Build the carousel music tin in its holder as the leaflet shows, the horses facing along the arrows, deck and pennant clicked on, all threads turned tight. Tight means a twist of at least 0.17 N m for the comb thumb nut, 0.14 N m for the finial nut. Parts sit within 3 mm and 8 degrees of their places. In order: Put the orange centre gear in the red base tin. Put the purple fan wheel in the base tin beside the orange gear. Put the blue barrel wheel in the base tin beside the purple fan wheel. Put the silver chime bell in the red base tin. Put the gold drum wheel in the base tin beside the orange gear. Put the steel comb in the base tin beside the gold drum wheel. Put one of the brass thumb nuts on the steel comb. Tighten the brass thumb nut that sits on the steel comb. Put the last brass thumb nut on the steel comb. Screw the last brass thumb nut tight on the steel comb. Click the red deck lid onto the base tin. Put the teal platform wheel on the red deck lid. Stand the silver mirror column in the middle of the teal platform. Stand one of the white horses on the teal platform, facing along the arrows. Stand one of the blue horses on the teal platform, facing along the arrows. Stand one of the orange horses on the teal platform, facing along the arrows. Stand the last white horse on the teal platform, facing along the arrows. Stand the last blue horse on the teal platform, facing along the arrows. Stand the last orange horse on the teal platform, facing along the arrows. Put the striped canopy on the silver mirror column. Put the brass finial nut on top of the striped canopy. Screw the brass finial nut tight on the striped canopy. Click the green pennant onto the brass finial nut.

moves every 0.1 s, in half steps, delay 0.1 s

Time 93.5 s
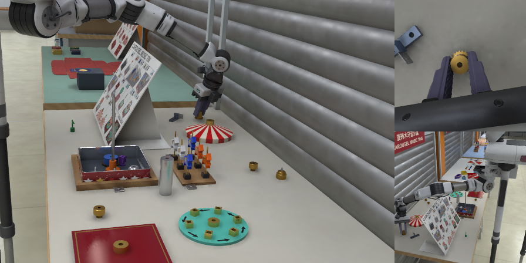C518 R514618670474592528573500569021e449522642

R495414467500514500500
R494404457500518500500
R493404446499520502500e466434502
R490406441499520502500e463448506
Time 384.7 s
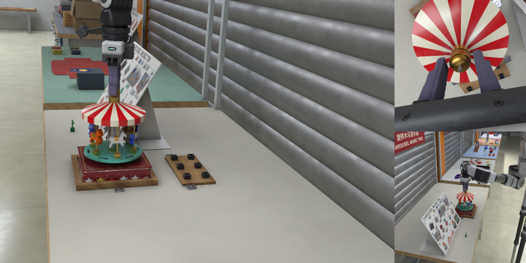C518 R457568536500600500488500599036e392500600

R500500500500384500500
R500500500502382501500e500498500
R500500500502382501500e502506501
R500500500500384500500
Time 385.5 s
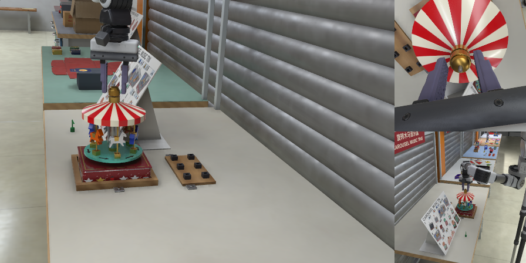C518 R457568536500600500401500489036e392500600

R500498500500478500500
hold
hold
hold
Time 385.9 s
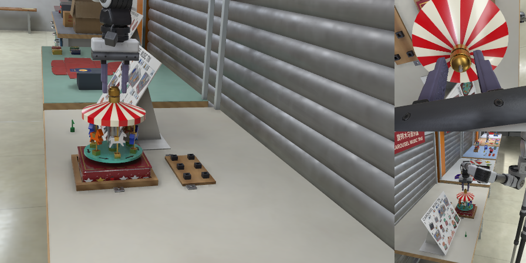C518 R457568536500600500404500473036e392499600

hold
hold
R500500500500506500500
R500502500500532500500
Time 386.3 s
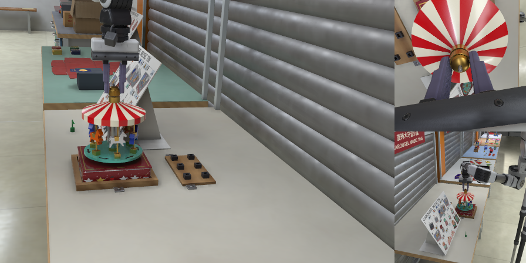C518 R457568536500600500404500473025e392499600

R502504501500564500500
R502506499500592500500
R502506499501608498500e508538509
R502506499500616500500
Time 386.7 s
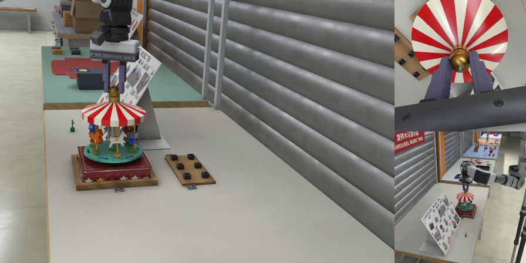C518 R457568536500600500402500520025e392502600

R502506501500618500500
R502506501500618500500
R502504499500618500500
R502504499498620499500
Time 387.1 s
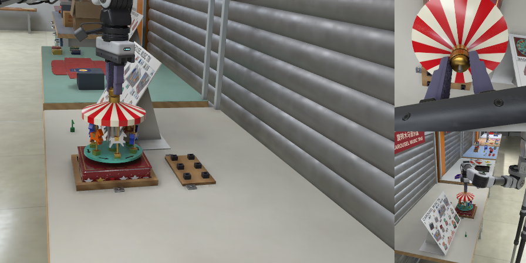C518 R457568536500600500446500584025e393508602

R502504499498620499500
R502504499500618500500
R502504499500618500500
R502504499498618499500
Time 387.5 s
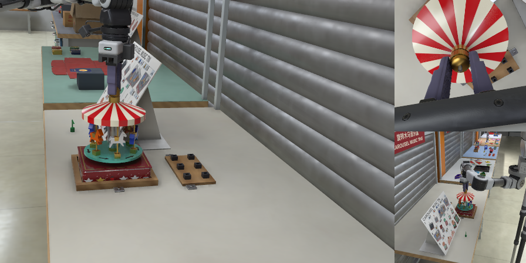C518 R457568536500600500524500597025e394513602

R502504501498618499500
R502504501500618500500
R502504499500620500500
R502504499500620500500
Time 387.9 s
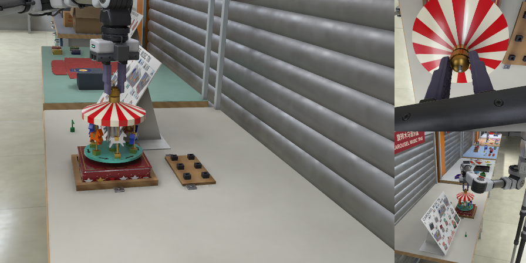C518 R457568536500600500587500550025e395517603

R502504499500618500500e506528500
R502504501500618500500
R502504501500618500500
R502504501500618500500
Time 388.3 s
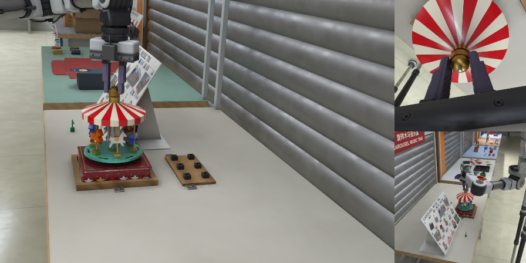C518 R457569536500600500596500471025e396522603

R502504499500618500500
R502504499500618500500
R502504499500618500500e498482499
R502504501500618500500
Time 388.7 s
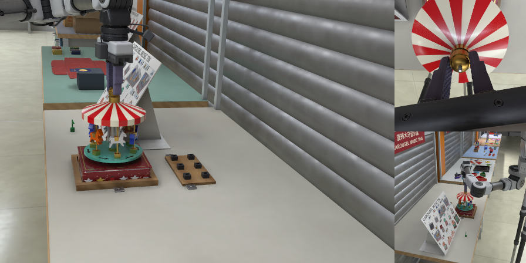C518 R457569536500600500546500411025e396524603

R502504501500616500500
R502504501500606500500
R502504499500588500500
R502504499500554500500
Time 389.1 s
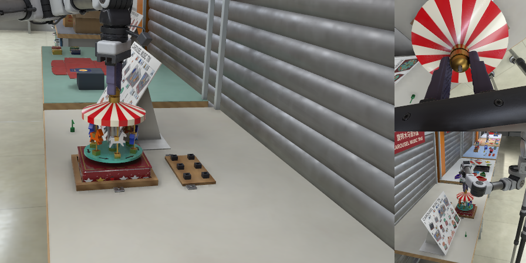C518 R457569536500600500472500404025e396523603

hold
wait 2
R502504499500500500511
hold
hold
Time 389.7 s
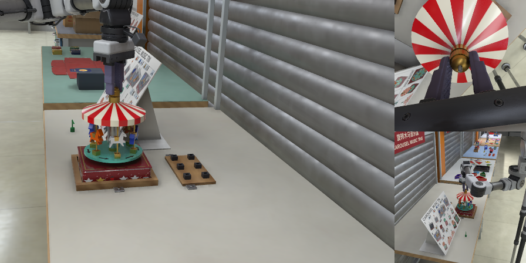C518 R457569536500600500457500410025e396524603

hold
hold
hold
R499500502500488500500
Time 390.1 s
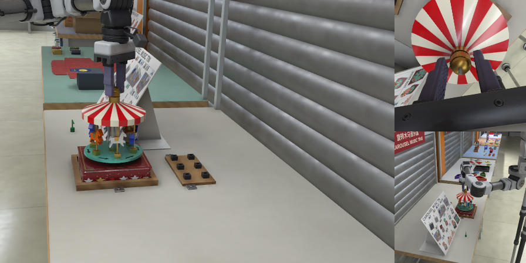C518 R457569536500600500457500410036e396524603

R499498502500460500500
R499496502500428500500
R498496499500402500500
R498498499500388500500
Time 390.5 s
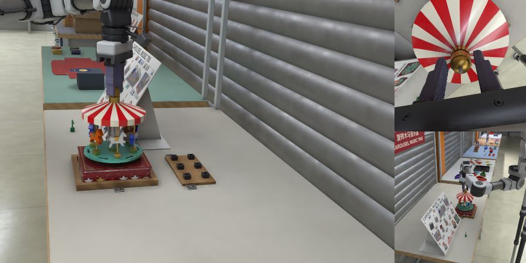C518 R457569536500600500490500401036e395522603

R500500500500384500500
R500500500500384500500
R500500500500384500500
R500500500500382500500
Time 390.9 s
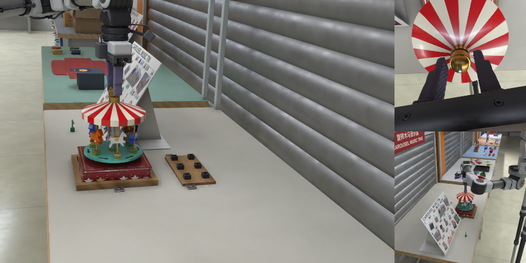C518 R457569536500600500556500417036e395518603

R500500500500382500500
R500500500500382500500e498488499
R500500500500384500500
R500500500500384500500
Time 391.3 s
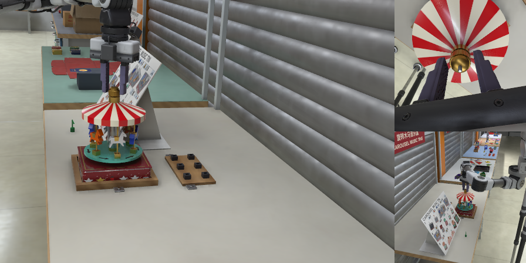C518 R457568536500600500599500484036e394514603

R500500500500382500500
R500500500500382500500
R500500500500382500500
R500500500500384500500
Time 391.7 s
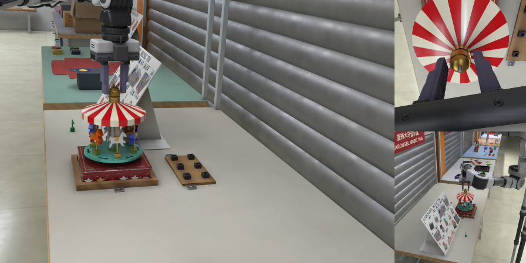C518 R457568536500600500580500560036e394510602

R500500500500384500500
R500500500500382500500
R500500500500382500500
R500500500500382500500e493472494
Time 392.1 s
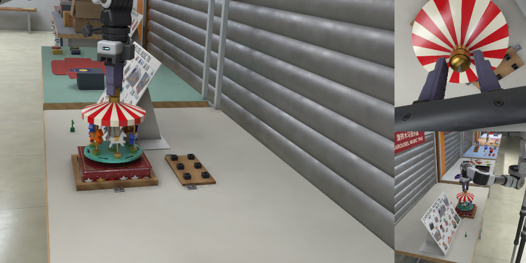C518 R457568536500600500512500599036e393504601

R500500500500384500500e495480494
R500500500500384500500e499504502
R500500500500384500500e500502500
R500500500502382501500e501494498
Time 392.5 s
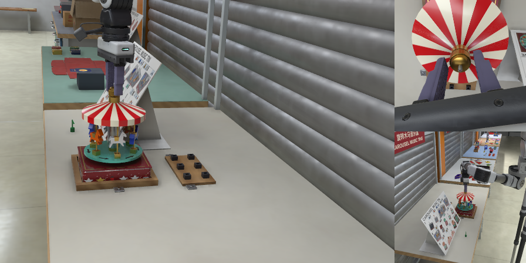C518 R457568536500600500437500577036e392500600

R499500502502382501500e502504501
R500500500500388500500
R500502500500400500500e499492498
R500500500500424500464
